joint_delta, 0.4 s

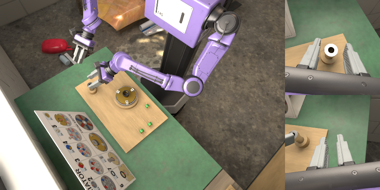R joints 62 76 100 126 18 54 46, 544 -249 910, 75 15 -64, 20 -98 0, 21. L joints 51 13 111 92 2 67 22, 577 -113 888, 65 -46 -61, -58 -82 0, 48. Torso joints 734. Base. Camera 791 377 1714, -36 -27 -89, -67 74 5

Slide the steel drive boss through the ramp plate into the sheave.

L488483495457498461508500 B500500500
